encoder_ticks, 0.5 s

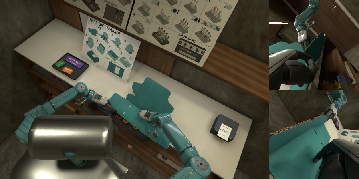R joints 67 28 -87 86 74 -38 -41, 506 -31 817, 29 1 -96, 1 100 1, 40, tips 12 8 124, 14 82 125, 6 43 73. L joints 19 38 -22 82 105 -63 -85, 438 203 794, 10 -44 -89, -24 86 -46, 0, tips 33 -78 94, 29 -109 122, 5 -40 64. Torso joints 313. Base. Camera 17 -193 1945, 47 25 -85, 53 -84 5
2815,2369,1063,3031,2887,1616,1587,40,12,8,124,14,82,125,6,43,73,2260,2486,1803,2984,3246,1330,1085,0,33,-78,94,29,-109,122,5,-40,64,313,0,0,2048

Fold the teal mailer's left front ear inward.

2809,2363,1058,3016,2891,1615,1579,47,15,5,124,15,89,125,6,44,72,2383,2429,1716,2919,3217,1302,1166,0,33,-78,94,29,-110,121,5,-40,64,312,0,0,2048
